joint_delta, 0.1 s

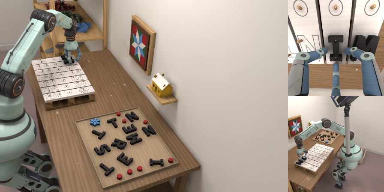R joints -49 47 68 -9 61 -5, 396 467 92, 0 -2 -100, 52 85 -2, 50, tips 0 -34 146, 28 16 146, -29 16 146. Torso joints 246. Base. Camera -41 -1250 1077, 42 70 -58, 88 -46 9

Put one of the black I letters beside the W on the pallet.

R500498500500502500501t500500500i501501501m500500500
